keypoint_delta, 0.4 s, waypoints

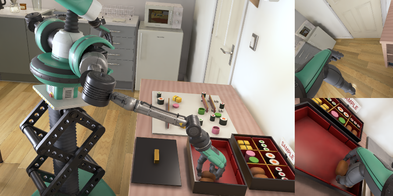R 268 660 779, -9 100 -1, 99 9 -7, 31, tips 16 15 124, 15 78 125, 6 44 68, -10 41 60, -21 40 54. L -245 478 1786, 0 100 1, -66 0 -75, 96, tips 15 12 123, 21 -106 124, 4 -106 125, -13 -107 122, -28 -104 102. Base. Camera 689, 3 43 90, 100 -7 0

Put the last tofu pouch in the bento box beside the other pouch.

R500500500491499501509501499t500493500i500507500m500500501r500500501l501500501 B500500500
